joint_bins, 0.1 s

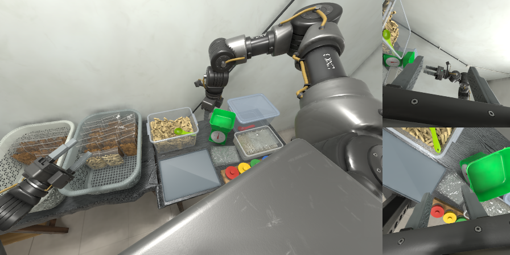R joints 106 49 -119 113 -69 0 -59, 486 -352 335, 6 0 -100, 50 -86 3, 50. L joints 10 21 10 115 -66 3 133, 512 166 411, 50 -86 0, 0 0 100, 75. Torso joints 900. Base. Head -30 52. Camera 115 -38 839, 53 -31 -79, -50 -87 0

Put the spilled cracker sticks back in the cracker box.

134 137 127 135 123 131 111 116 128 128 128 128 128 128 128 173 128 128 128 128 128 128
